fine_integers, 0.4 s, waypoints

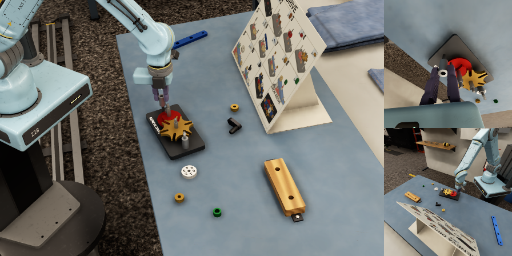R 516 180 78, 1 -1 -100, 91 42 0, 16. Camera 1344 -786 1064, -46 60 -66, 83 56 -7
51565,17997,7796,16847,26409,-8,1624

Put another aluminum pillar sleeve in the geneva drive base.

51570,17971,6861,16843,26403,-3,0
